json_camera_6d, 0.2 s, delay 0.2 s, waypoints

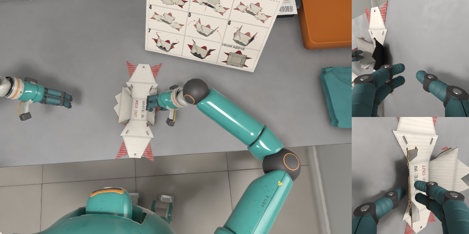R -71 -35 926, -53 15 83, -84 -17 -51, 14, tips 0 -16 146, 12 14 147, -12 15 146. L -363 -47 866, 52 20 83, -85 4 52, 18, tips 0 18 146, 12 -17 146, -12 -16 146. Base. Camera 1772, 0 -21 -98
{"right": {"position": [-0.071, -0.035, 0.926], "rotation": [-0.064, 0.975, -0.214, -0.844, -0.167, -0.510], "gripper": 0.014, "thumb": [0.000, -0.016, 0.146], "index": [0.012, 0.014, 0.147], "middle": [-0.012, 0.015, 0.146]}, "left": {"position": [-0.363, -0.047, 0.866], "rotation": [-0.075, 0.978, -0.192, -0.850, 0.038, 0.525], "gripper": 0.018, "thumb": [0.000, 0.018, 0.146], "index": [0.012, -0.017, 0.146], "middle": [-0.012, -0.016, 0.146]}, "base": [0.000, 0.000, 0.000]}

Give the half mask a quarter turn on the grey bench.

{"right": {"position": [-0.075, -0.034, 0.933], "rotation": [-0.065, 0.975, -0.213, -0.844, -0.168, -0.510], "gripper": 0.000, "thumb": [0.000, -0.008, 0.146], "index": [0.012, 0.007, 0.147], "middle": [-0.012, 0.007, 0.147]}, "left": {"position": [-0.363, -0.047, 0.867], "rotation": [-0.073, 0.977, -0.200, -0.849, 0.045, 0.526], "gripper": 0.018, "thumb": [0.000, 0.018, 0.146], "index": [0.012, -0.017, 0.147], "middle": [-0.012, -0.017, 0.147]}, "base": [-0.001, 0.000, 0.000]}
